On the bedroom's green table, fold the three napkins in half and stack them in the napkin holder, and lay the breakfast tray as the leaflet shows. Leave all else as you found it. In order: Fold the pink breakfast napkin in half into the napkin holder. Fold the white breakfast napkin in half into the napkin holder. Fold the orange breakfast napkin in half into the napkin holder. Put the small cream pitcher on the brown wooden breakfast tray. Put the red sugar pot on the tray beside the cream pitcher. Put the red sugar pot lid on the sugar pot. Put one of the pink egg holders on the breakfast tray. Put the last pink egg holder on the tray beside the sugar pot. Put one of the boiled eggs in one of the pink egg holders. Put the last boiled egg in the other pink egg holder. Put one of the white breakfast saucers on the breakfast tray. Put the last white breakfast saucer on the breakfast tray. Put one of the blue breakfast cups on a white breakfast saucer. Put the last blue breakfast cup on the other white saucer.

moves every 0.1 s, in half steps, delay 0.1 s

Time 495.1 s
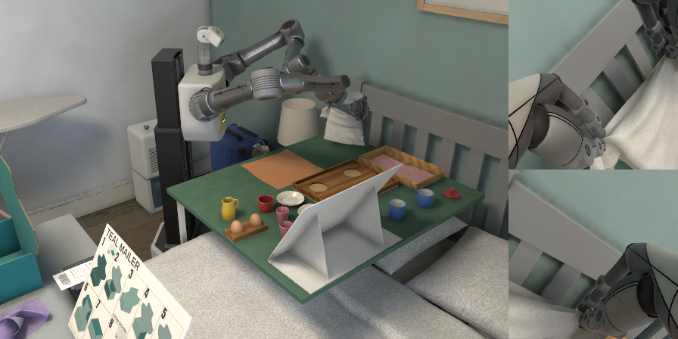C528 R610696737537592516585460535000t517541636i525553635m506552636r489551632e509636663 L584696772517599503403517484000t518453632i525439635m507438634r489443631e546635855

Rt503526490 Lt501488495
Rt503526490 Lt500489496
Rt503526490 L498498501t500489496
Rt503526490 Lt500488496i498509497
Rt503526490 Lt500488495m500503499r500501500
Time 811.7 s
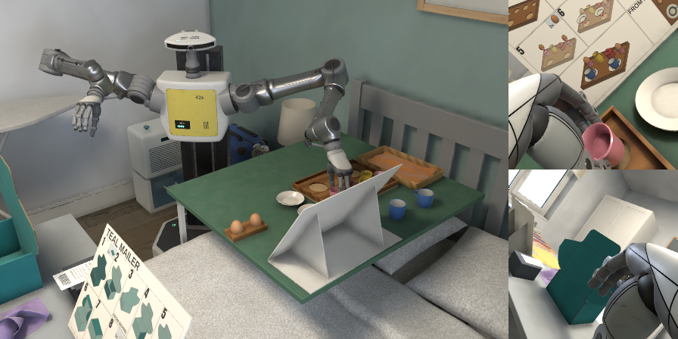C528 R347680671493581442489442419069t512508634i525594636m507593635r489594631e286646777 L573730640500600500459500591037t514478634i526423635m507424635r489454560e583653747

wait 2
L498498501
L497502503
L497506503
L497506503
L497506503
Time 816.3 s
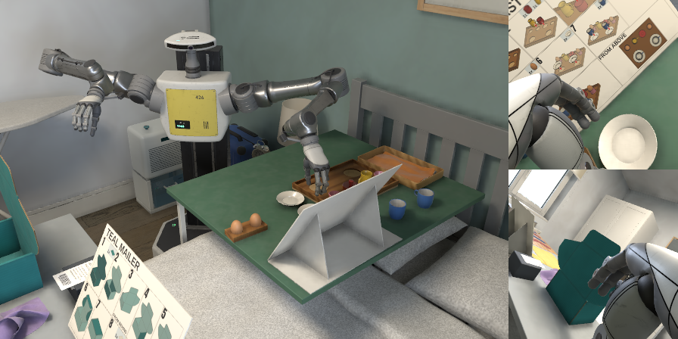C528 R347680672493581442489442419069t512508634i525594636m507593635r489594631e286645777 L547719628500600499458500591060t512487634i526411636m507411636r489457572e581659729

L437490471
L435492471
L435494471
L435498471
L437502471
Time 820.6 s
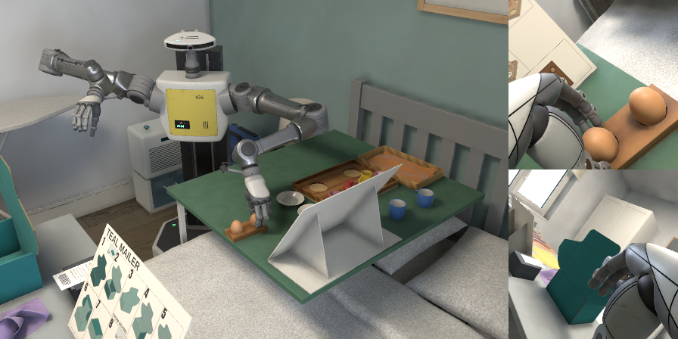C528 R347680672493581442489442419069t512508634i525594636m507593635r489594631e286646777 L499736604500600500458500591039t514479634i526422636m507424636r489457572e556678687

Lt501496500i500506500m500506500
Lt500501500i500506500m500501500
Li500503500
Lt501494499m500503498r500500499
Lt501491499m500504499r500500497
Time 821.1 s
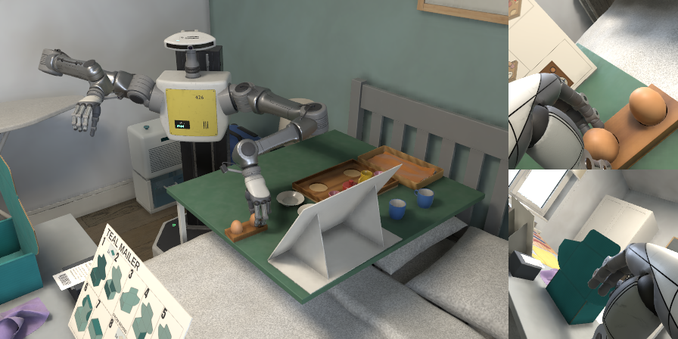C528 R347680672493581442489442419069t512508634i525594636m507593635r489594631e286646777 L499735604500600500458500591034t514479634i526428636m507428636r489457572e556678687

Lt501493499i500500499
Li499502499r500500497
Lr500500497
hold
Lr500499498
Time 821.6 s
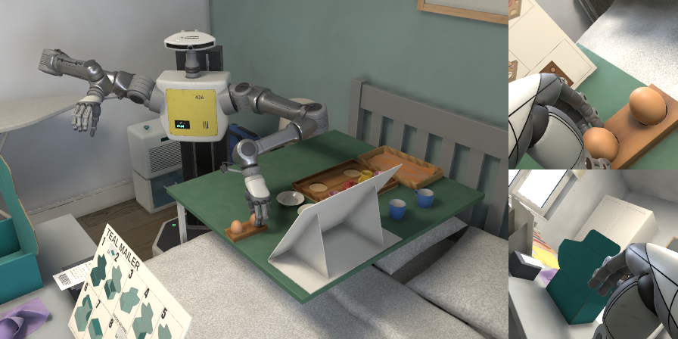C528 R347680672493581442489442419069t512508634i525594636m507593635r489594631e286646777 L499735604500600500458500591032t514477634i525427635m507429636r489457567e556678687

hold
Lr500499499
Lr500499499
Lt500494499
Lr500500499
L499496502t500493499m499504498
L499494502t500493499
L501490502t500493499r500500499
L501486502t500493499i500503499m500504499
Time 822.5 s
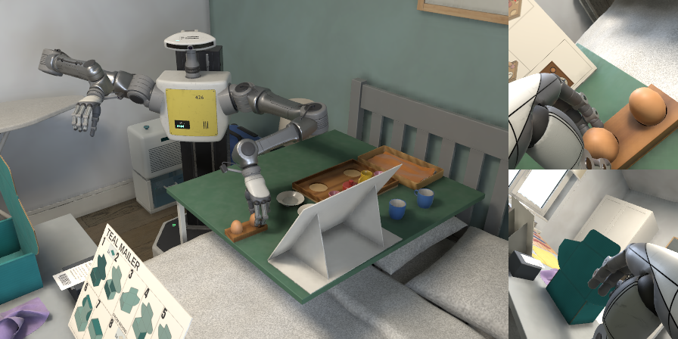C528 R347680671493581442489442419069t512508634i525594636m507593635r489594631e286646777 L499735604500600500458500591032t514476634i525427635m506429635r489455564e556677687

L499480502t500493499
L500476500t500493499
L500474500t500493499
L501476502t500493499
L501480502t500493499r500499499
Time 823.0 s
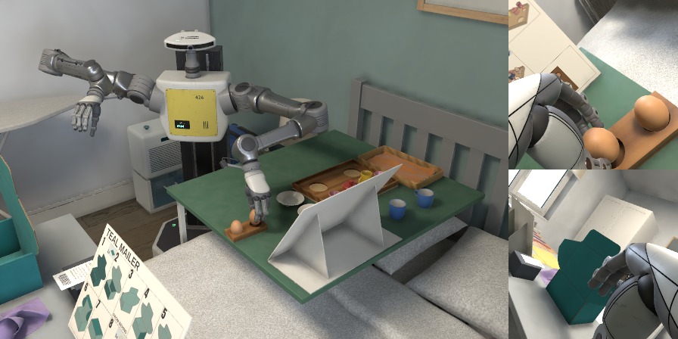C528 R347680672493581442489442419069t512508634i525594636m507593635r489594631e286646777 L499730604500600500458500591032t514476634i526428635m507429635r489455563e556675687

L501484502t500493499
L499488502t500493499
L499490502t500493499
Lt500493499
Lt500493499
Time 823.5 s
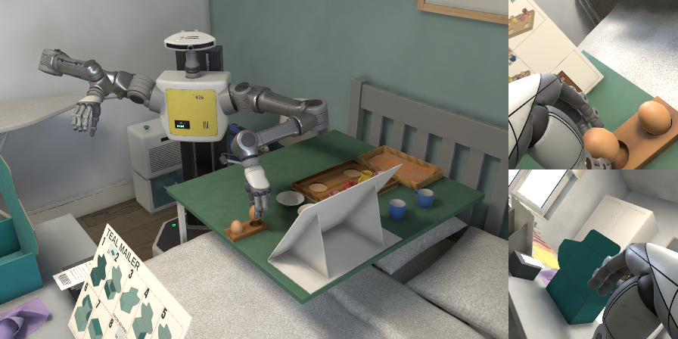C528 R347680672493581442489442419069t512508634i525594636m507593635r489594631e286646777 L499727604500600500458500591032t514476634i526428635m507429635r489454562e556674687

Lt500493499
Lt500493499
Lt500493499
L503496503t500493499
L509494506t500493499
L514490510t499493499
L519486513500498500500t499493499
L526482517t499493499e518484519
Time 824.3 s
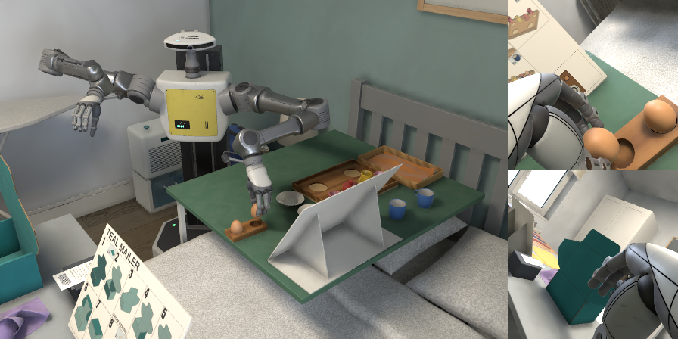C528 R347680672493581442489442419069t512508634i525594636m507593635r489594631e286646777 L502725605500600500457500590032t514476634i526428635m507429635r489454562e558673689

L534480521500498500500t499493499e521480524
L543474526t499492499
L548472529502498501500t499492499
L552470532502496501500t499493499
L552474532t499493499
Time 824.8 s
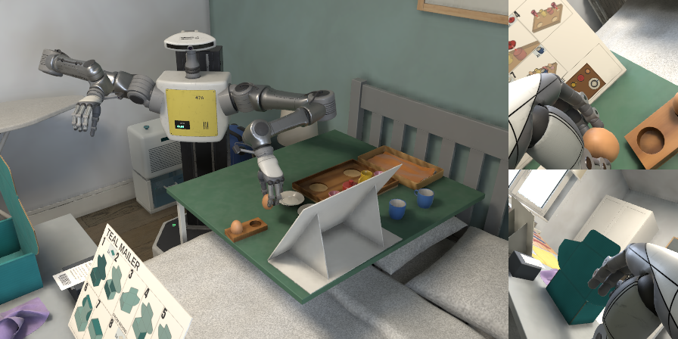C528 R347680672493581442489442419069t512508634i525594636m507593635r489594631e286646777 L513719612500600500455500589032t514476634i526428635m507429635r489454562e566667699

L553478533500498500500t499493499
L553480533500496500500t499493499
L553484533t499493498
L553486533500496500500t499493498
L555488533500496500500t499493498
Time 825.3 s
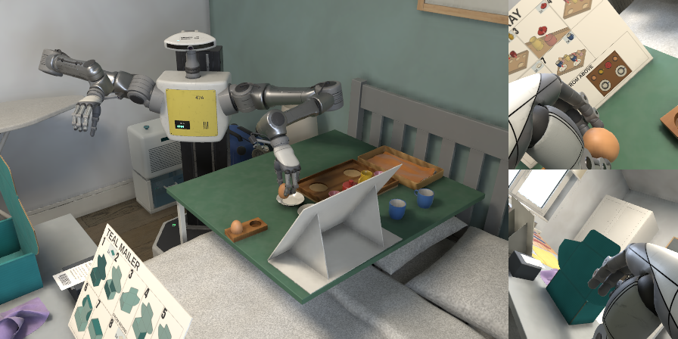C528 R347680672493581442489442419069t512508634i525594636m507593635r489594631e286646777 L527715620500600500453500588032t514476634i526428635m507429635r489454562e574663712

L553488533500496500500t499493499
L555488533502496499500t499493499
L555488535502496499500t499493499
L553488535500496500500t499493499
L555488535500496500500t499493499
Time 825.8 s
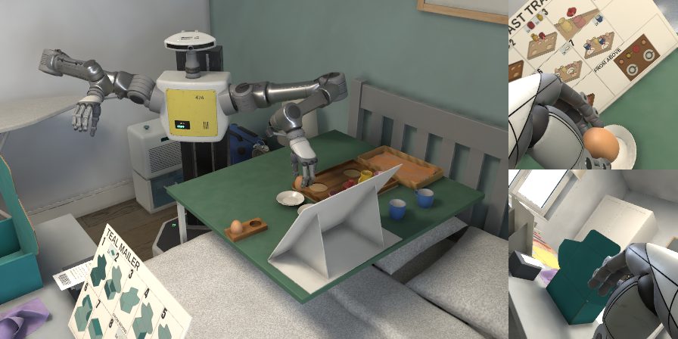C528 R347680671493581442489442419069t512508634i525594636m507593635r489594631e286646777 L542712629500600500450500586032t514476634i526428635m507429635r489454562e580658726

L555488535500496500500t499493499
L555488533500496500500t499493499
L553488533500496500500t498493499
L555490535500496500500t498493499
L555492535500496500500t498493499
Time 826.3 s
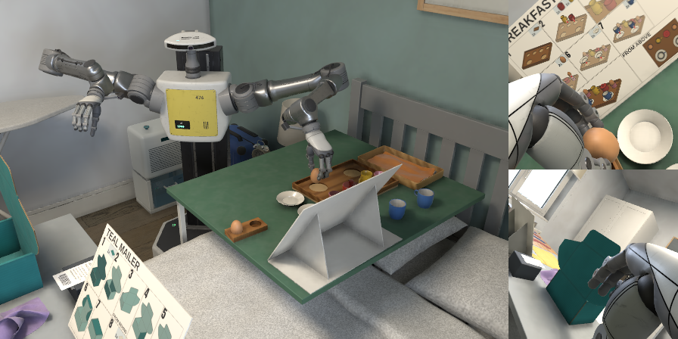C528 R347680671493581442489442419069t512508634i525594636m507593635r489594631e286646777 L557710638500600500447500584032t514476634i526428635m507429635r489454562e582653741

L555492533500496500500t498493499
L555494533500496500500t498492499
L555496535501496498500t498492498
L555496535501496498500t498493498
L553496535500496500500t498493498
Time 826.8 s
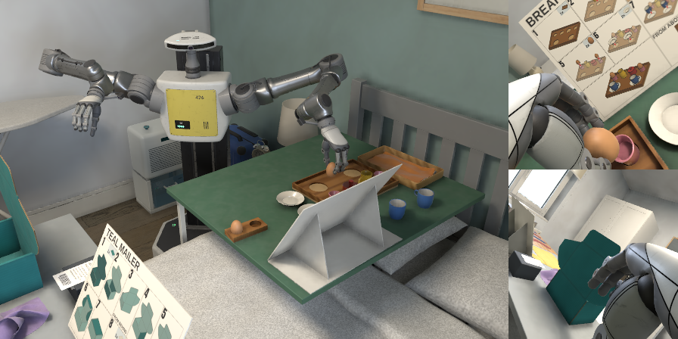C528 R347680672493581442489442419069t512508634i525594636m507593635r489594631e286646777 L572709647500600500444500583032t514476634i526428635m507429635r489454562e582649754

L553496535500496500500t498493499
L555498535500496500500t498493499e498494539
L555498533500496500500t498493499
L555496533500496500500t498493499
L555498535500496500500t498493499
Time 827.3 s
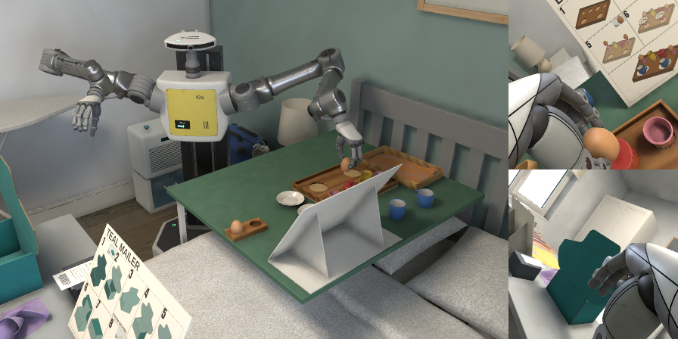C528 R348680672493581442489442419069t512508634i525594636m507593635r489594631e286646777 L587709655500600501441499581032t514476634i526428635m507429635r489454562e581646765

L553496535500496500500t498492499
L553498535501494498500t498492499
L555498535t498493498
L555498535498496499500t498493498i499504500m500504499
L553498535498496499500t498493499
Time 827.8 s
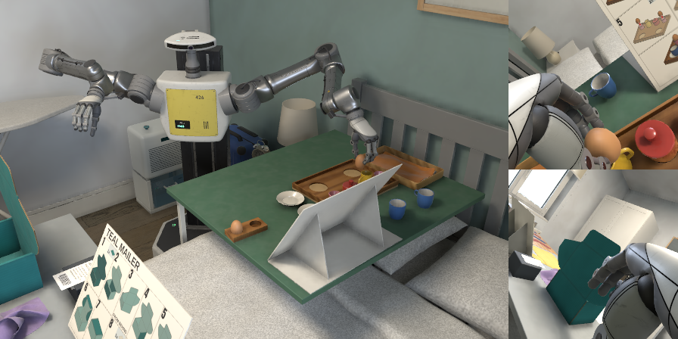C528 R348680671493581442489442419069t512508634i525594636m507593635r489594631e286646777 L602709664500600500438500578029t515474634i526428635m507431635r489454562e579643772

L553502535500496500500t497494499
L555502533t497494499
L555504535500496500500t497494498
L553506535t497494498e498502514
L550514532t497494499e499504510
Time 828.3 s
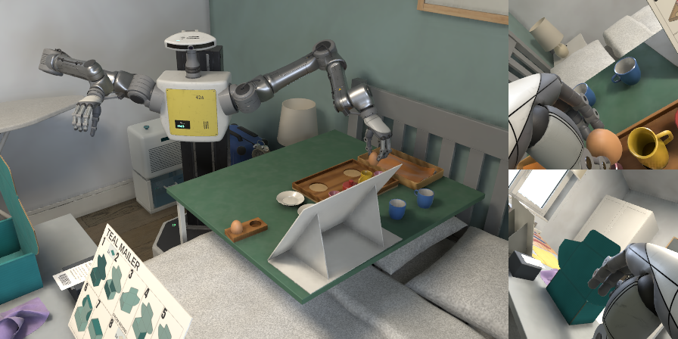C528 R347680671493581442489442419069t512508634i525594636m507593635r489594631e286645776 L617711673500600500435499576028t514474634i525428636m507431635r489454562e577642777

L542522528501498498500t497494499e501504504
L525532517t497494499m500502499
L506538508t497494499
L499536504t497494499
L498528501t497494499
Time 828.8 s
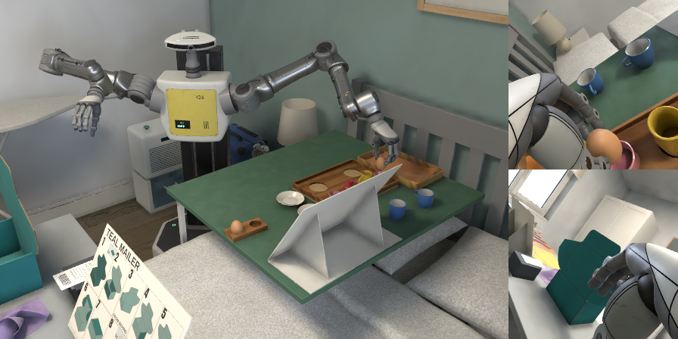C528 R348680671493581442489442419069t512508634i525594636m507593635r489594631e286645776 L623720677500600501435499576028t514475634i525428636m507431635r489454562e578643776

L498516501t497494499
L499508502t497494499
L499502502t497494499
Lt497494499
Lt497494499
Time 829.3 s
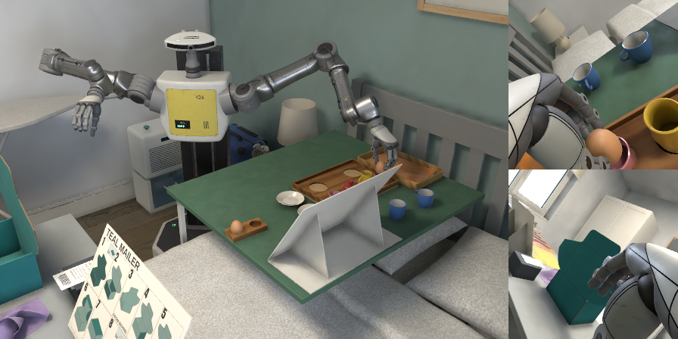C528 R348680672493581442489442419069t512508634i525594636m507593635r489594631e286645776 L623723677500600501435500576028t514475634i525428636m507431635r489454562e578643775

Lt497494499
Lt497494499
Lt497494498
L498496501t497494498
Lt497494499
Lt497494499i500504499
Lt497494499
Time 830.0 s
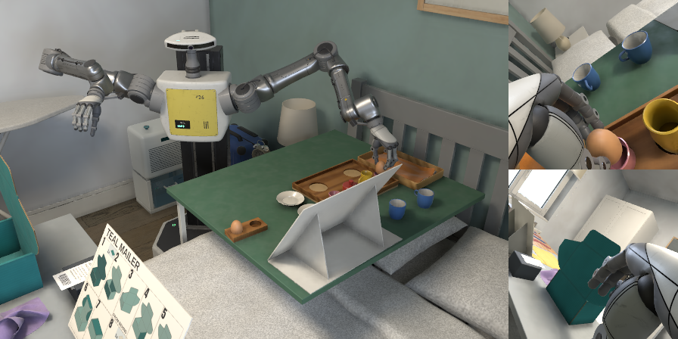C528 R348680672493581442489442419069t512508634i525594636m507593635r489594631e286645776 L623722676500600501435500576028t514475634i525428636m507431635r489454562e578643775

Lt497494499
Lt497494499
L497498503t497494499
L497502503t497493498
L497506503t497493498m500501500
L498506501t497494498
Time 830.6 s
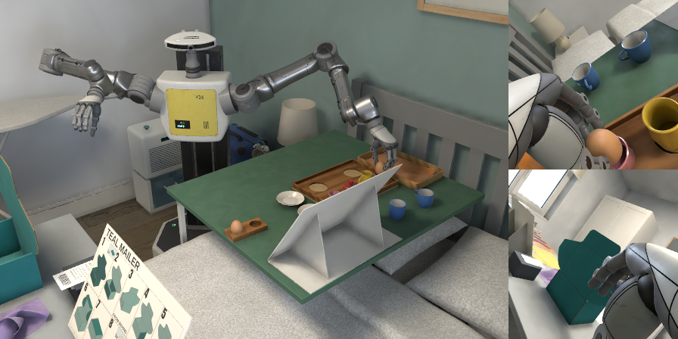C528 R348680672493581442489442419069t512508634i525594636m507593635r489594631e286645776 L622723677500600501435500576028t514474634i526429636m507431635r489454562e578643775

L498506501t497494499
L497506503t497494499
L499506504t497495499i499503499
L499504502t498496499r500501501
L499504502t498496499r500501502
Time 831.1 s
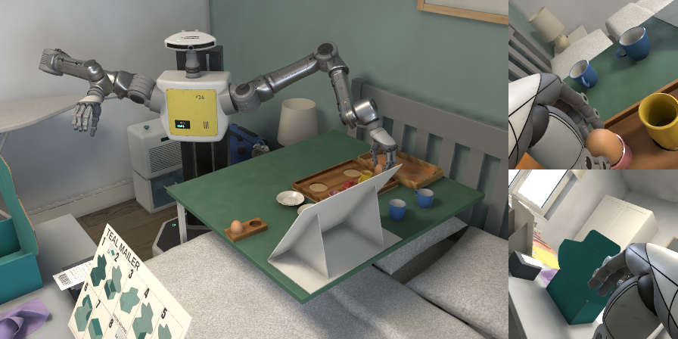C528 R348680672493581442489442419069t512508634i525594636m507593635r489594631e286645776 L622726677500600501435500576029t514475634i526428636m507431635r489454563e579643775

L498504501t498496499
L498506501t498495499
L499506502t498495499
Lt498495499
L499500504t498495499
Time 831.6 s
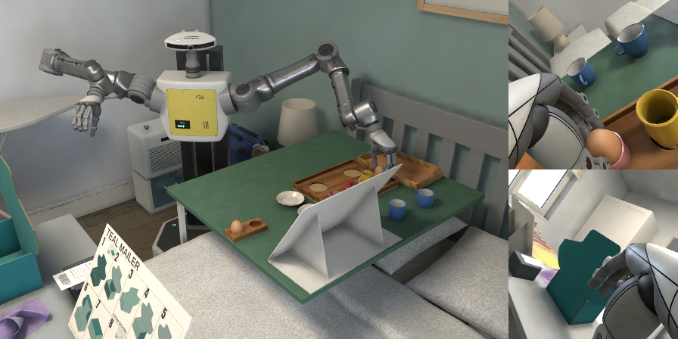C528 R348680672493581442489442419069t512508634i525594636m507593635r489594631e286645776 L622727677500600501435500576029t514475634i525429635m507431635r489455564e579644774

Lt498495499
L498498501t498495499
Lt498496499
Lt499498500i500501500m500501500
Lt500500501i500500501m500501500
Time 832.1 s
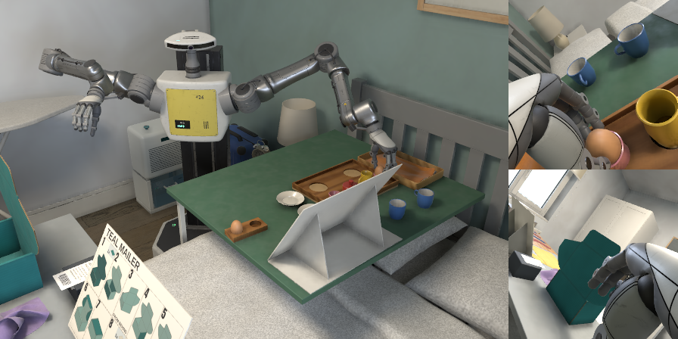C528 R348680672493581442489442419069t512508634i525594636m507593635r489594631e286645776 L622728677500600501435500576029t514475634i525428635m506431635r489455564e579644774

Lt500501500i500499500m500499500
hold
Lt500501499i500499499m500498500
Lt500501500i500498500m500498500
Lt499505500i500495500m500494500
Lt499507500i500491500m500486499r500501503
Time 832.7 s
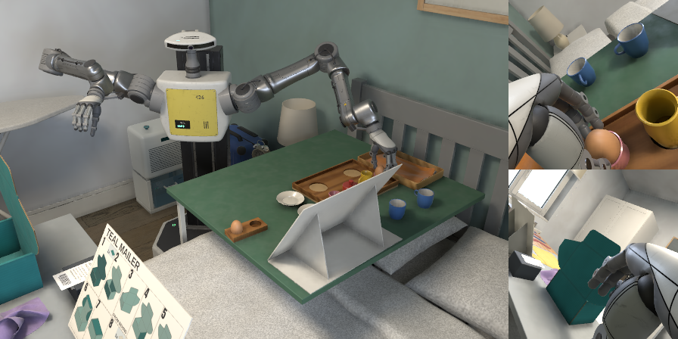C528 R348680671493581442489442419069t512508634i525594636m507593635r489594631e286645776 L622728677500600501435500576034t514477634i526426635m506428635r489455564e579644774

Lt498510500i500489500m500485500r500501505
Li500490500m500489500r500501505
Lt499504500r500500504
Lt500501500r500500502
Lt500499500
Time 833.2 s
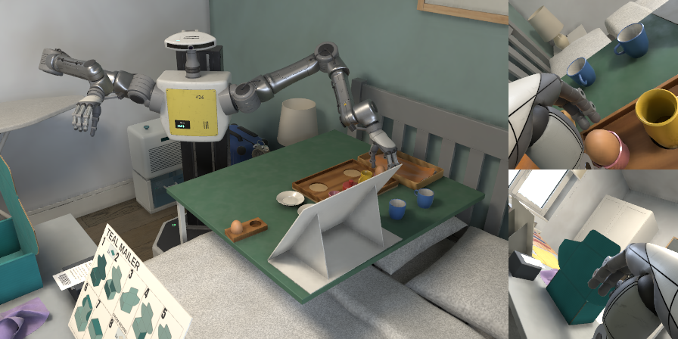C528 R348680672493581442489442419069t512508634i525594636m507593635r489594631e286645776 L622728677500600501435500576059t512487634i526412635m507412635r489456571e579644774

hold
L499494502
L499486502
L499472504
L497456503
L488446497t500503500i500497500m500497500
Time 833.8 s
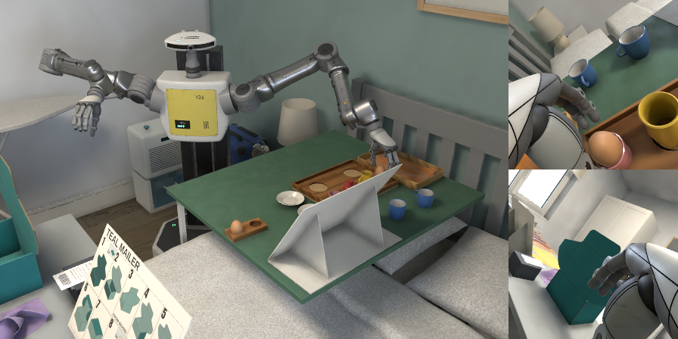C528 R348680671493581442489442419069t512508634i525594636m507593635r489594631e286645776 L622724677500600501435500576058t513486634i526412635m507412635r489456571e578643776

L474440487
L473450487500502500500
L483474493
hold
hold
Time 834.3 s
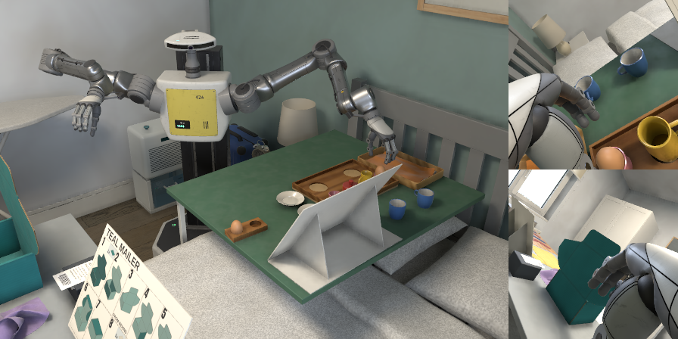C528 R347680672493581442489442419069t512508634i525594636m507593635r489594631e286645776 L618713674500600501435500576063t512489634i526409635m507409635r489456571e577642777

L499498502
L482494491
L451488473499502502500e506510493
L430486461499504502500
L424484459500506500500
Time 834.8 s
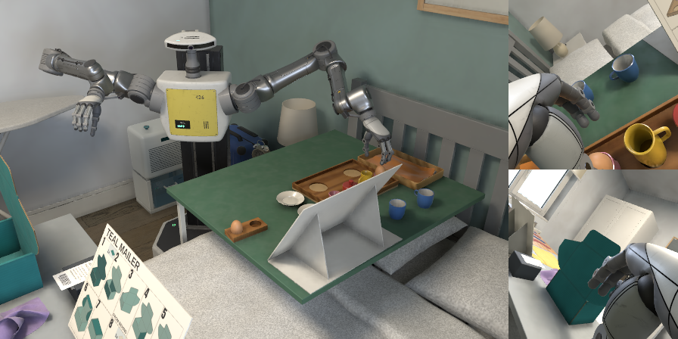C528 R348680672493581442489442419069t512508634i525594636m507593635r489594631e286646776 L609712669499600500436499577063t512489634i526409635m507409635r489456571e578643775

L422486459500506500500
L422486459498504499500
L420488458498504501500
L420490456499506502500
L422494457500506500500
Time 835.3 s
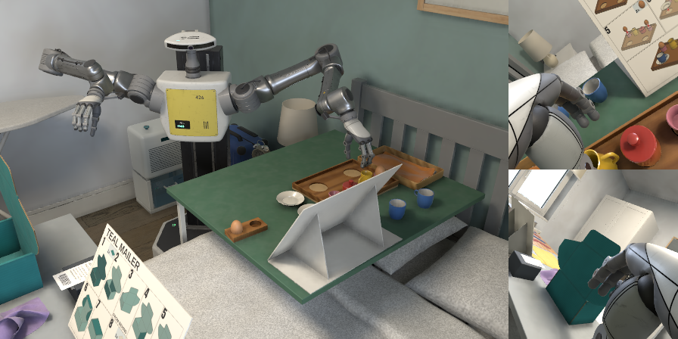C528 R347680672493581442489442419069t512508634i525594636m507593635r489594631e286646776 L589709657500600500440500580063t512489634i526409635m507409635r489456571e580645767

L422498457500506500500
L422498457500506500500
L422498457500506500500
L422500457499506502500
L420500456499506502500
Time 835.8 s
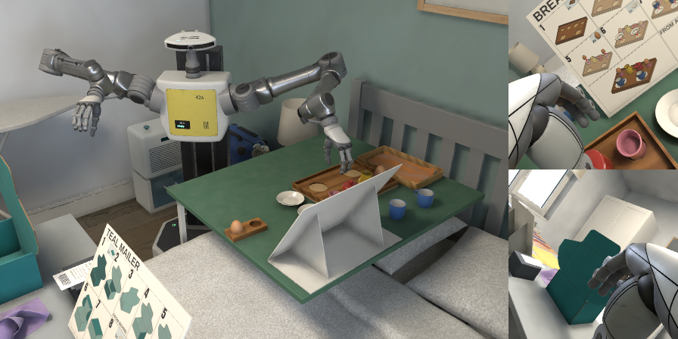C528 R347680672493581442489442419069t512508634i525594636m507593635r489594631e286646777 L568709645500600500444500583063t512489634i526409635m507409635r489456571e582649752

L423500455500506500500
L422500457500506500500
L422500457500506500500
L422500457500506500500
L423500455498506499500e483518423
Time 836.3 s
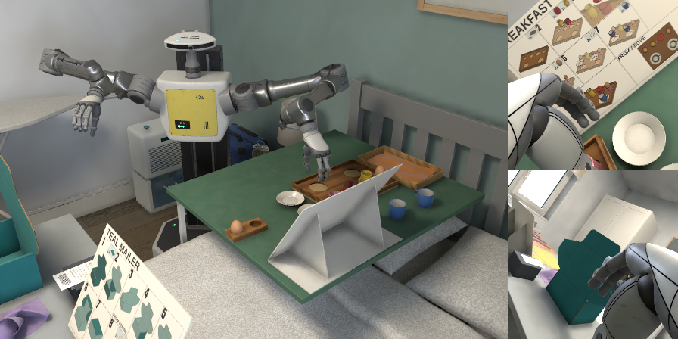C528 R347680672493581442489442419069t512508634i525594636m507593635r489594631e286646777 L547709633500600500449500586063t512489634i526409635m507409635r489456571e581656732

L422500457498506499500
L422498457500508500500
L424500457500506500500
L422500457500506500500
L422500457498506499500
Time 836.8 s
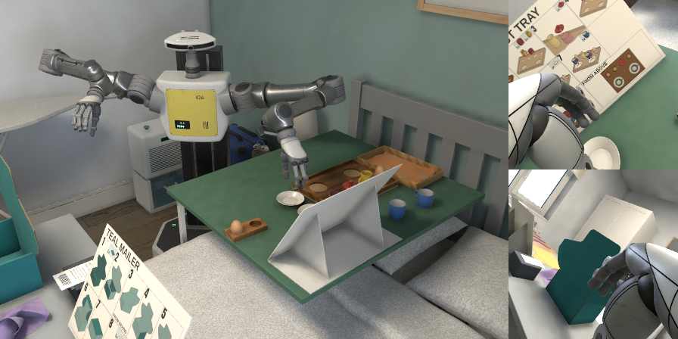C528 R347680672493581442489442419069t512508634i525594636m507593635r489594631e286646777 L526710620500600500454500589063t512489634i526409635m507409635r489456571e574661712

L422502457498506501500
L423502455499506502500
L425504455500506500500
L426510458498506499500e448512437
L426514458498506499500
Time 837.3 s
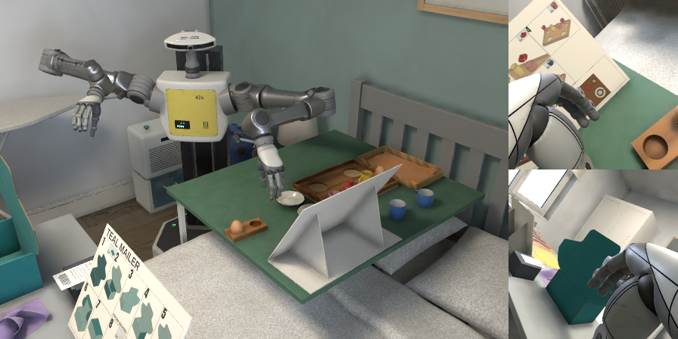C528 R347680671493581442489442419069t512508634i525594636m507593635r489594631e286646777 L506712608500600500458500591063t512489634i526409635m507409635r489456571e561666693

L425516455498506499500
L427518456498506499500
L427518456498506501500
L437520463498506501500
L456526472
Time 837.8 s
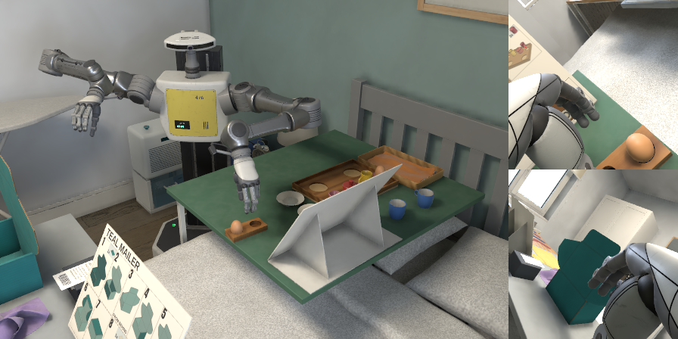C528 R347680671493581442489442419069t512508634i525594636m507593635r489594631e286646777 L486717596500600500464500593063t512489634i526409635m507409635r489456571e546671679

L475526485
L491522496
L500512500
L501504502500502500500
hold
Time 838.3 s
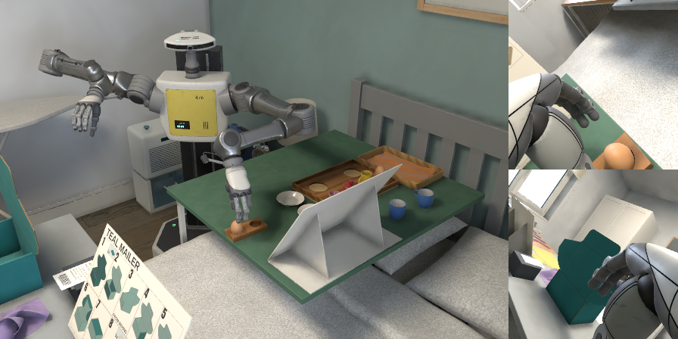C528 R347680672493581442489442419069t512508634i525594636m507593635r489594631e286646777 L483722593500600500464500593063t512489634i526409635m507409635r489456571e543674677

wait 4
L503500503
hold
hold
hold
L502500501
L502504501e500500500
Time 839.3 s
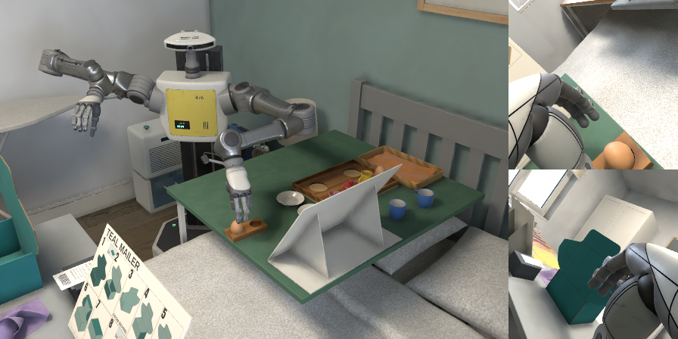C528 R347680672493581442489442419069t512508634i525594636m507593635r489594631e286646777 L483722594500600500465500594063t512489634i526409635m507409635r489456571e543674677

L501510502e500500500
L501512502
L501520502
L501526502
L501528502
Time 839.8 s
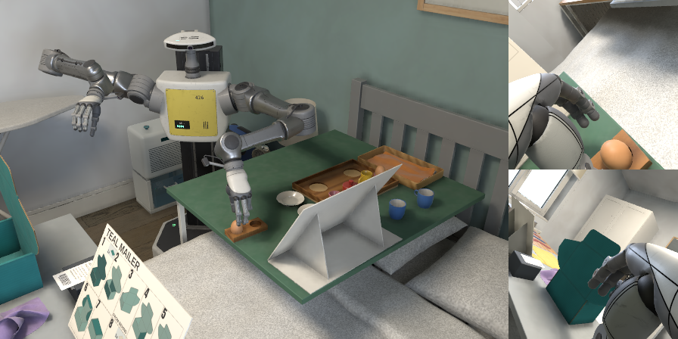C528 R347680672493581442489442419069t512508634i525594636m507593635r489594631e286646777 L484726594500600500465500594063t512489634i526409635m507409635r489456571e543676677

L499526502
L499526502
L501526502
L501520502
L501516502
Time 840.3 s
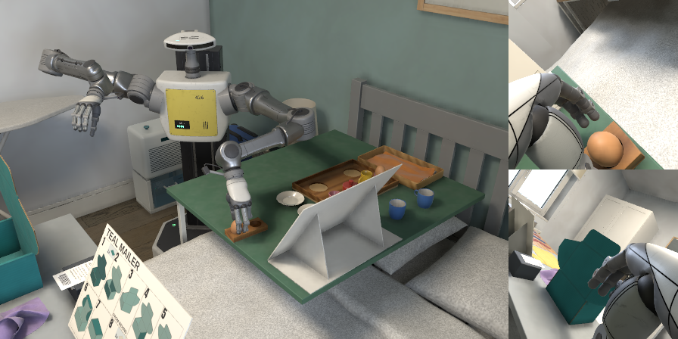C528 R347680672493581442489442419069t512508634i525594636m507593635r489594631e286646777 L483734594500600500465500594063t512489634i526409635m507409635r489456571e543680677

L502510501
L502506501
hold
hold
Lt500498500i500502500m500502500
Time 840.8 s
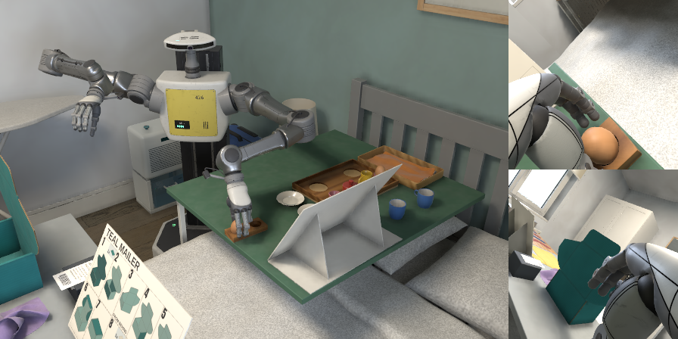C528 R347680672493581442489442419069t512508634i525594636m507593635r489594631e286646777 L483736594500600500465500594063t512489634i526409635m507409635r489456571e543681677

Lt501494500i500505500m500505500
hold
Li500505500m500505500
Lt501496500i500505500m500505500
Li500505500m500505500
Lt501496500i500505500m500505500
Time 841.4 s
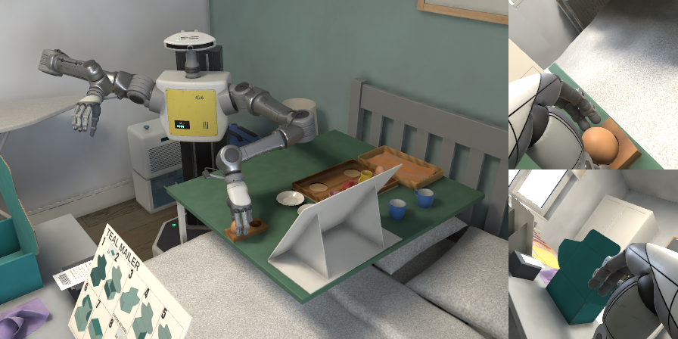C528 R347680672493581442489442419069t512508634i525594636m507593635r489594631e286646777 L483736594500600500465500594049t513482634i526417636m507417635r489456571e543681677

Lt501496500i500505500m500505500
Li500505500m500505500
Lt501496500i500505500m500505500
Lt500501500i500505500m500505500
Li500505500m500505500
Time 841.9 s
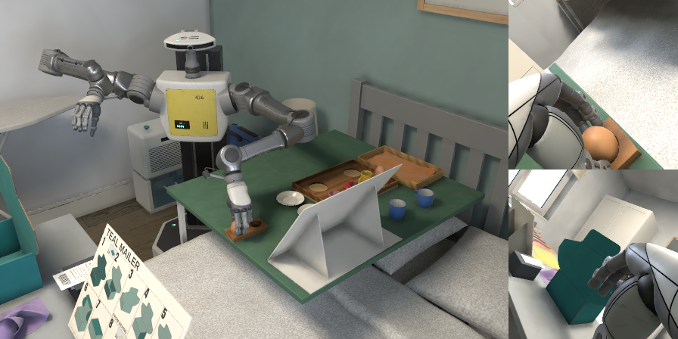C528 R347680672493581442489442419069t512508634i525594636m507593635r489594631e286646777 L483736594500600500465500594036t514477634i526425636m506425635r489456571e543681677

Li500501500m500505500
Lm500505500
Lm500505500
Lt500495499i500503499m500501499
Lt501493499i500504499r500500498
